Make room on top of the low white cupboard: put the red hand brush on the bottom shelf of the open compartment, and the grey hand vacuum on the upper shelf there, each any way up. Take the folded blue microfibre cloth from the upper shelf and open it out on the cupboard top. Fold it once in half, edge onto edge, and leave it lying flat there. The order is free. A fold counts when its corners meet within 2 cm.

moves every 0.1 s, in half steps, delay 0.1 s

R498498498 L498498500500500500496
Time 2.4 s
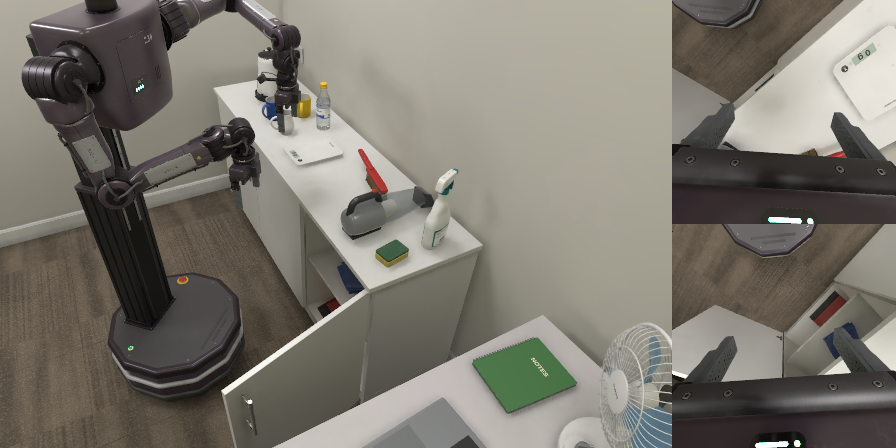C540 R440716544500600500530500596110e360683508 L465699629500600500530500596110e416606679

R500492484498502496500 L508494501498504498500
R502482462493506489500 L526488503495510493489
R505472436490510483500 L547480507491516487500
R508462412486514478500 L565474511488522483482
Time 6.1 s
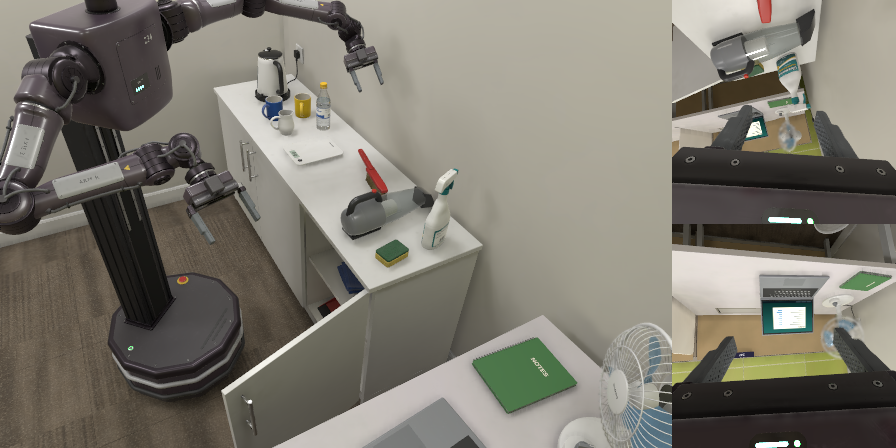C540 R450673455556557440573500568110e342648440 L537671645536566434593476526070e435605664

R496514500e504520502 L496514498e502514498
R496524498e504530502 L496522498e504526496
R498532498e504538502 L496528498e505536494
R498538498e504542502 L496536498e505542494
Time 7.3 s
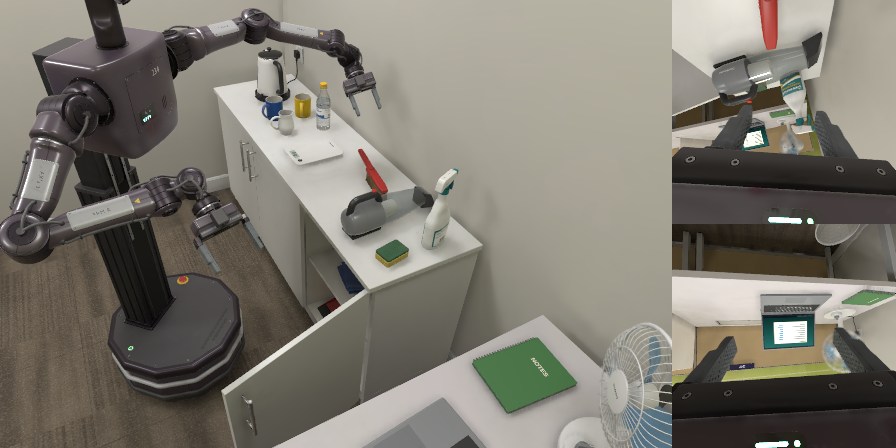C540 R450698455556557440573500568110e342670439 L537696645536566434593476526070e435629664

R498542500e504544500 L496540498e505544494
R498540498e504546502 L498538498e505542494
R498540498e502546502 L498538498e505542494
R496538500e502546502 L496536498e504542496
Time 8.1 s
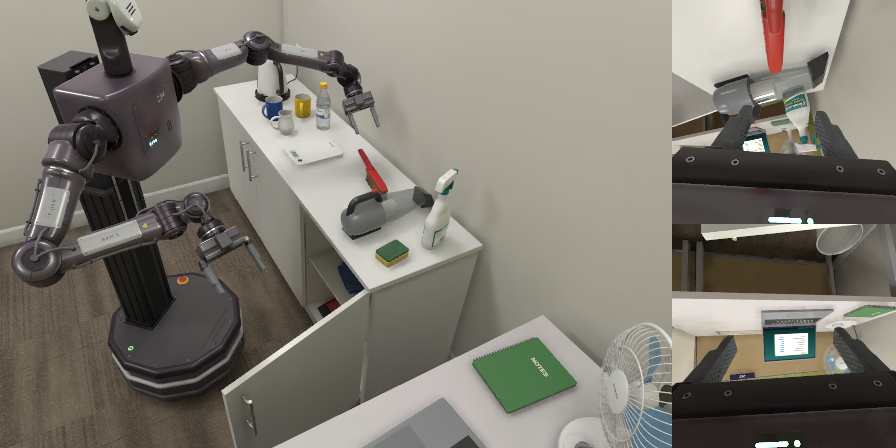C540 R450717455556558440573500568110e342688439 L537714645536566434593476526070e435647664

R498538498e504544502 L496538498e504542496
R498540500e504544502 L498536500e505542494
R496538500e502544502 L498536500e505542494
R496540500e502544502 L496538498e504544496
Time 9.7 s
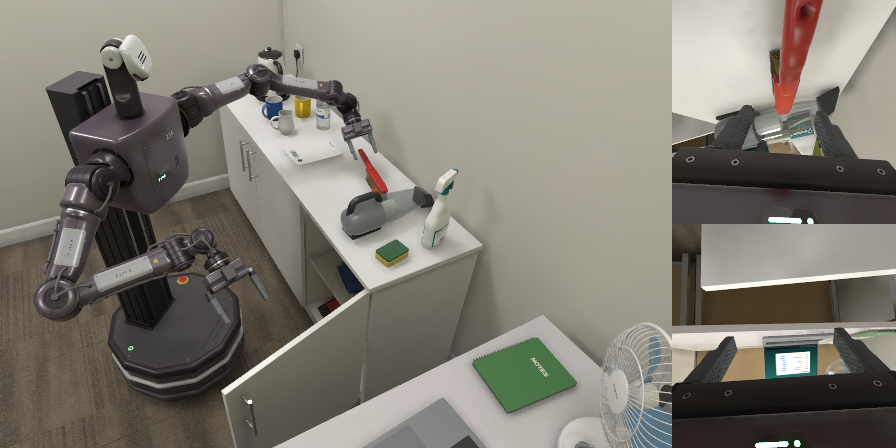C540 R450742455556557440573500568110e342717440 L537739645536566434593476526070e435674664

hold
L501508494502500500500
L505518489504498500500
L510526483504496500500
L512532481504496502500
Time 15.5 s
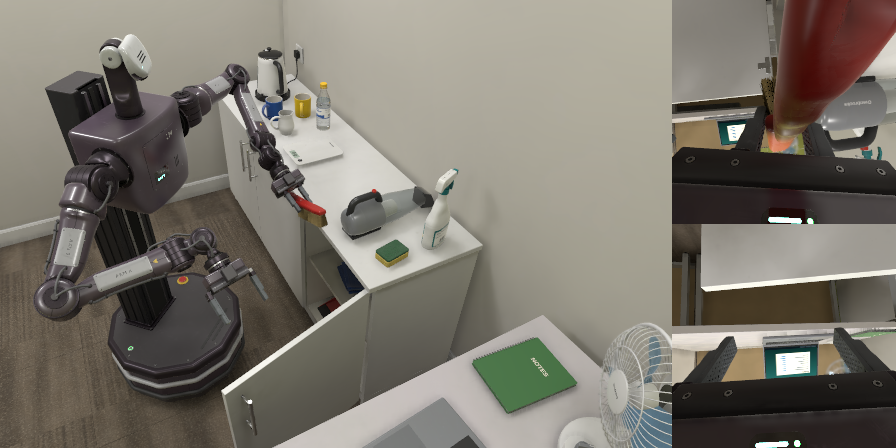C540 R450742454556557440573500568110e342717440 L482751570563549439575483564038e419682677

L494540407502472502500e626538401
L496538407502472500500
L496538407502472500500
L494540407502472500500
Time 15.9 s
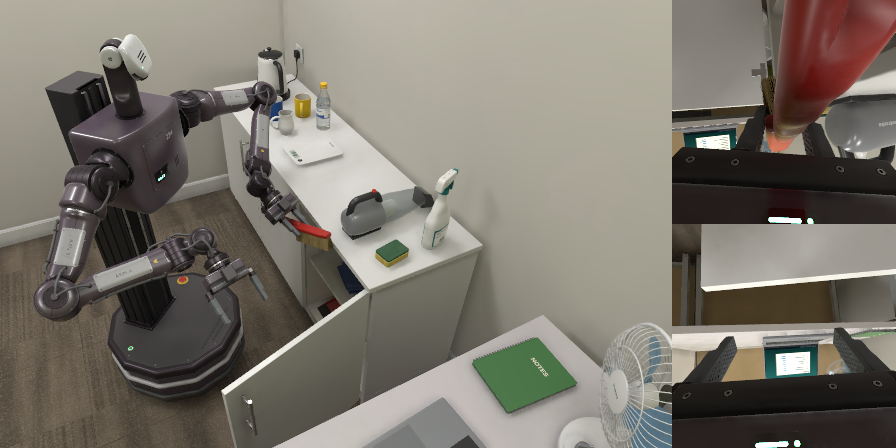C540 R450742454556558440573500568110e342716440 L481761549574551455559483579038e442692654

L494538407502472500500e548568373
L494536407502472502500e526574378
L494536409502472502500e505580380
L494538413500472500500e489580378
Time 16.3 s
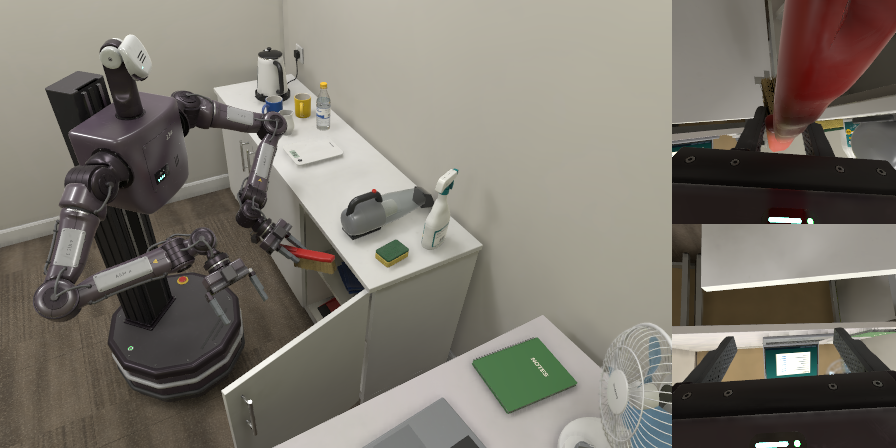C540 R450742454556558440573500568110e342716440 L481769531580553472543483589038e449704633

L491536415500472500500e477568379
L492530429502478500500
L494520447502484500500
L497510475500492500500
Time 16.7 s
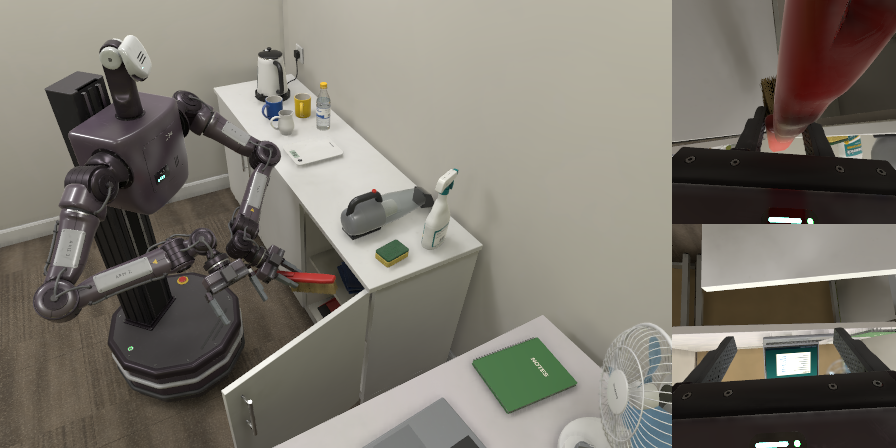C540 R450743454556558440573500568110e342717440 L479777513584554490523482595038e443720604

L498500496498498500500
hold
hold
hold
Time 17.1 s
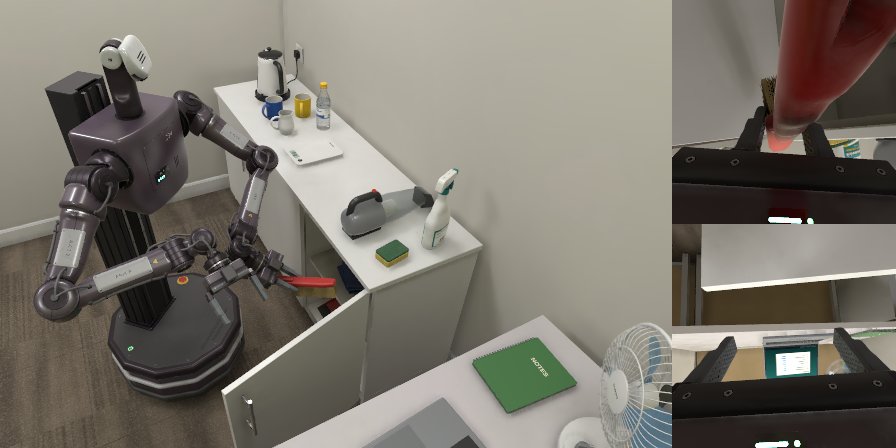C540 R450742454556558440573500568110e342717440 L479778512583554490523482596038e443721603

hold
L502498502
hold
L502498504
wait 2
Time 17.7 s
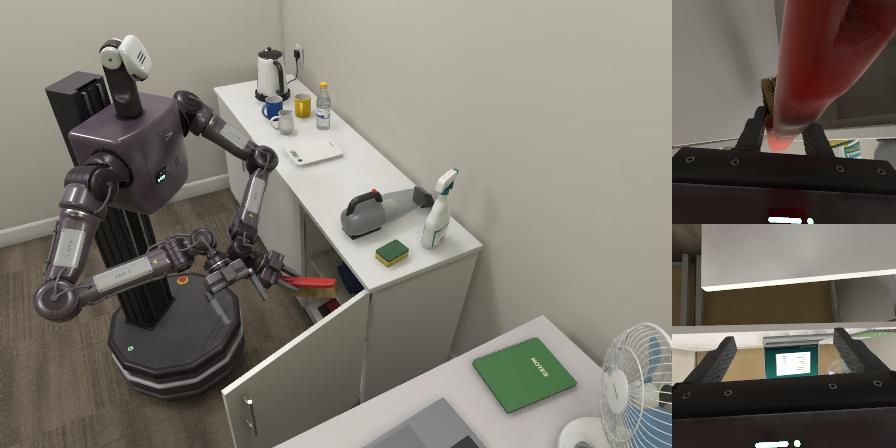C540 R450742454556558440573500568110e342717440 L480778512584554490523482596038e443721603

hold
L498500502
R498504502e502510502 L498504502
R498512502e502518502 L498510502e498514498
R500518502e502524502 L500516502e500520498
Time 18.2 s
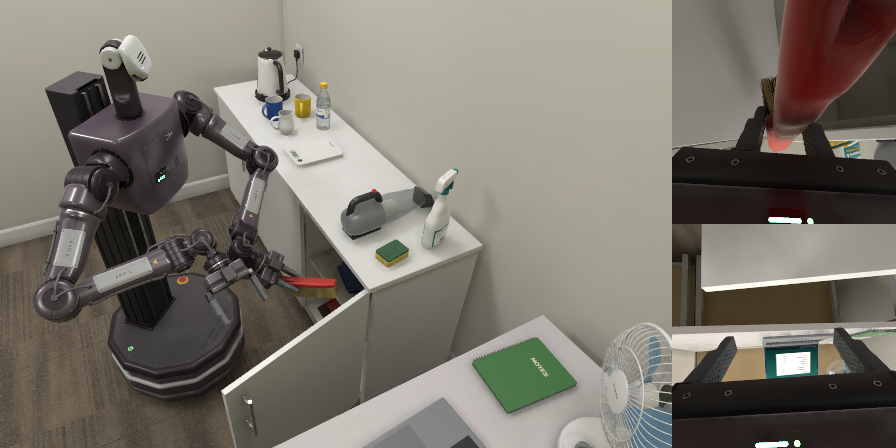C540 R450743454556558440573500568110e342717440 L480779512584554490523482596038e443721603

R500522502e502530502 L500522502e500526498
R498528504e502538502 L500526500e500532498
R498534504e502544502 L498532500e500538498
R500540502e502546502 L498538502e498542498
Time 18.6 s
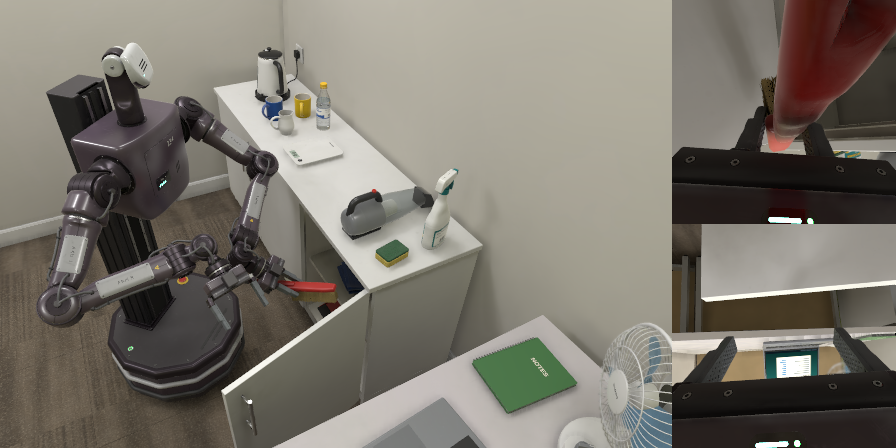C540 R450750454556558440573500568110e342725440 L480785512584554490523482596038e443729603

R500546502e502540500 L498546502e496544498
R498548502e502536498 L500548502e496542496
R498544502e502538498 L500542502500500498500e498540496
R498538502e502544502 L498538502e500540498
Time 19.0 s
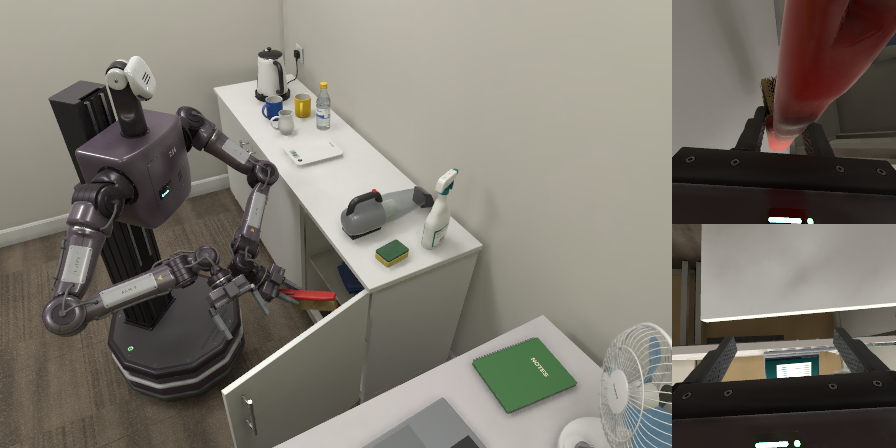C540 R450759454556558440573500568110e342731440 L480795512584554490523482596038e443736602

R498540504e502546502 L498538502e500542500
R500540504e502548502 L500538502e500542500
R500538502e502546502 L500538502e500542500
R498540502e502546502 L500538502e498542500
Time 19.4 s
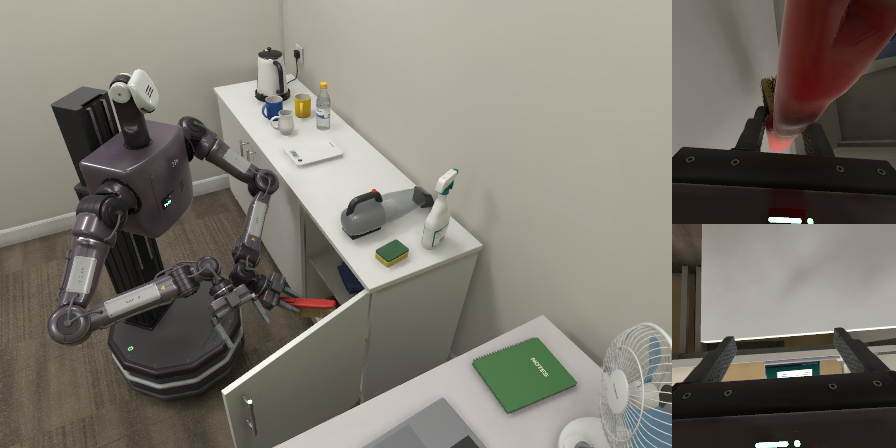C540 R450769454556557440573500568110e343742439 L480805512584554490523482596038e443748602

R498542502e502544502 L498540502e498544500
R500538502e502546502 L498538502e500542500
R500538502e502546502 L498538502e500542500
R498540502e502544502 L500540502e498542500
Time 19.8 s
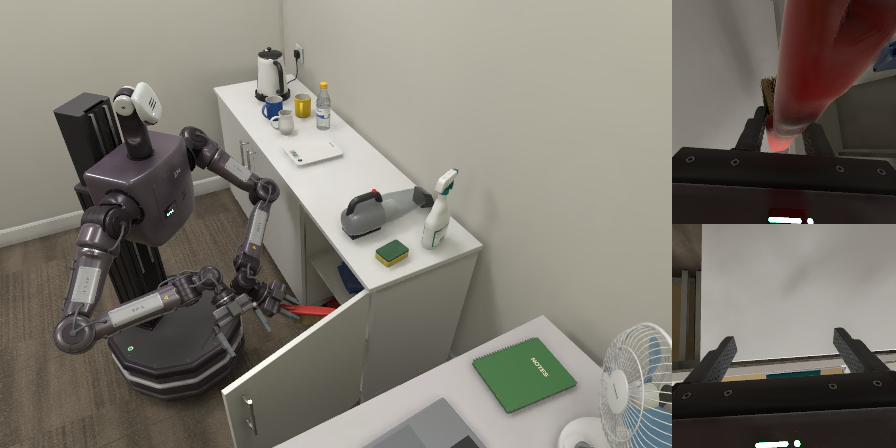C540 R450779454556557440573500568110e343752439 L480814512584554490523482596038e443757602

R498540502e500544502 L500540502e498542500
R500536502e502546502 L498536500e500540500
R500540504e502546502 L498538500e500542500
R498540504e502546502 L500538502e500542500
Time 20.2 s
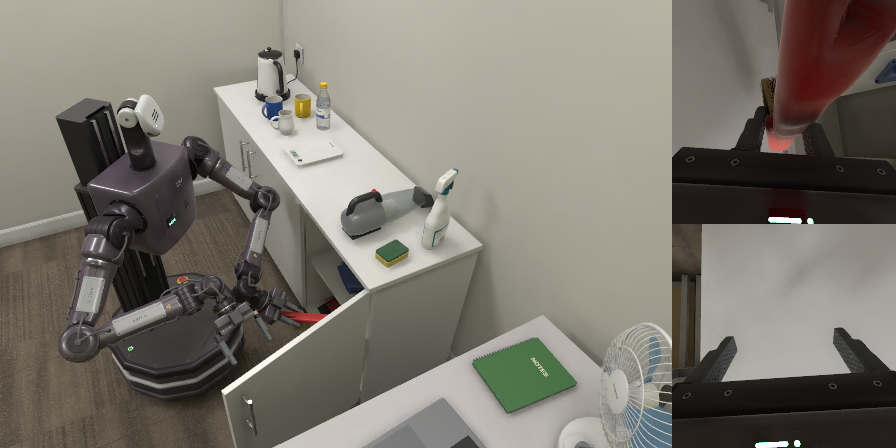C540 R450787454556557440573500568110e343758439 L480823512584554490523482596038e443764602

R498540502e500544502 L500540502e498544500
R500540502e500544502 L500538502e498542500
R500538500e502544502 L498536502e500540500
R498536502e502546502 L500534500e500540500
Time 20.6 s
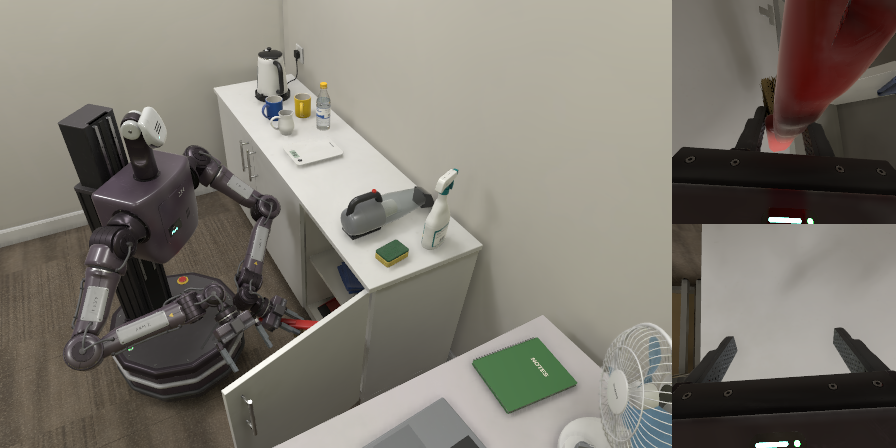C540 R450798454556557440573500568110e343770439 L480833512584554490523482596038e443776602

R498540502e502546502 L500538500e500542500
R500542502e502546502 L498542502e500544500
R500542502e502546502 L498542502e498544500
R500538502e500546502 L498538502e500542500
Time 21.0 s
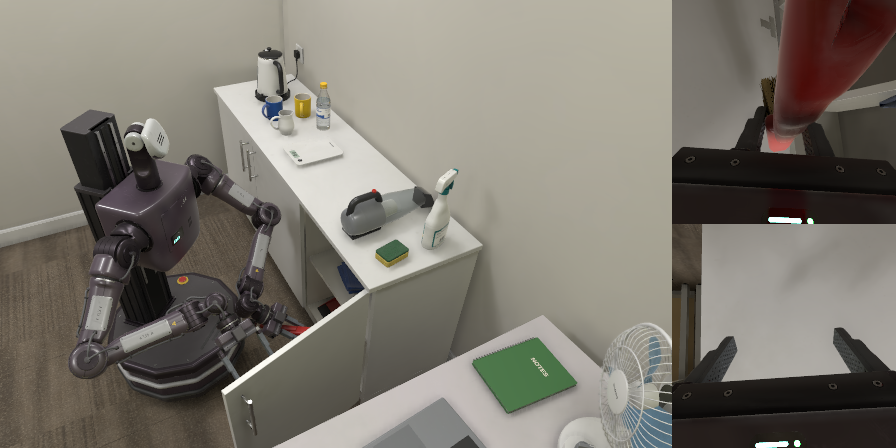C540 R450807454556558440573500568110e343780439 L480843512584554490523482596038e443785602

R498538502e500546502 L500536500e500542500
R498540502e500546502 L500536500e500542500
R500542502e502544502 L500542502e498544500
R500540502e502542502 L500540502e498542500
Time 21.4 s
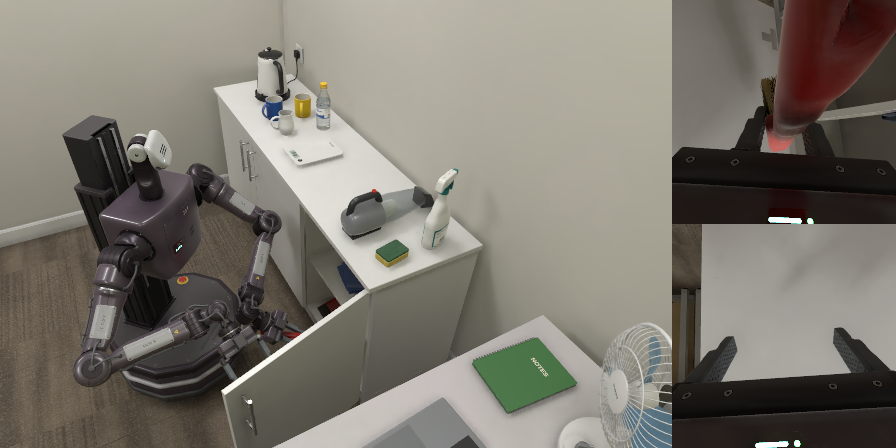C540 R450816454556558440573500568110e343789439 L480852512584554490523482596038e443795602

R500538502e502542502 L498538502e500540500
R498538500e500542502 L498536500e500540500
R498536500e500544502 L500534500e500540500
R500538502e502544502 L500536500e500540500
